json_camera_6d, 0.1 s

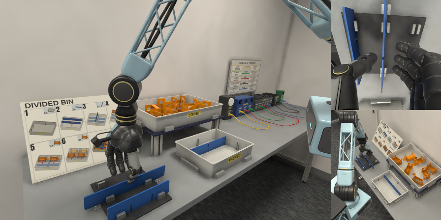R -128 201 594, -7 94 33, -60 -30 74, 36, tips 0 -31 176, 30 29 178, 0 28 178, -30 28 178. Camera 454, 4 -96 -28
{"arm": {"position": [-0.128, 0.201, 0.594], "rotation": [-0.793, 0.146, -0.591, -0.605, -0.304, 0.736], "gripper": 0.036, "thumb": [0.000, -0.031, 0.176], "index": [0.030, 0.029, 0.178], "middle": [0.000, 0.028, 0.178], "ring": [-0.030, 0.028, 0.178]}}

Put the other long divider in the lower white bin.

{"arm": {"position": [-0.129, 0.208, 0.596], "rotation": [-0.793, 0.146, -0.591, -0.605, -0.304, 0.736], "gripper": 0.026, "thumb": [0.000, -0.026, 0.176], "index": [0.030, 0.024, 0.178], "middle": [0.000, 0.024, 0.178], "ring": [-0.030, 0.022, 0.178]}}
